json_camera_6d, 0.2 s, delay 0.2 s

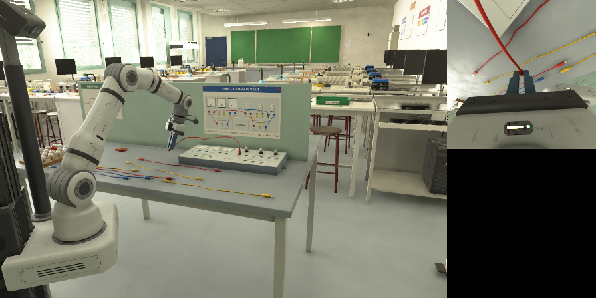R -249 -11 1484, -29 93 21, 49 33 -81, 10. Base. Camera 525, -3 -96 -29
{"arm": {"position": [-0.249, -0.011, 1.484], "rotation": [0.823, 0.134, 0.551, 0.487, 0.332, -0.808], "gripper": 0.010}, "base": [0.000, 0.000, 0.000]}

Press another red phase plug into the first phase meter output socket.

{"arm": {"position": [-0.212, -0.052, 1.530], "rotation": [0.799, -0.268, 0.538, 0.600, 0.311, -0.737], "gripper": 0.000}, "base": [0.000, 0.000, 0.000]}
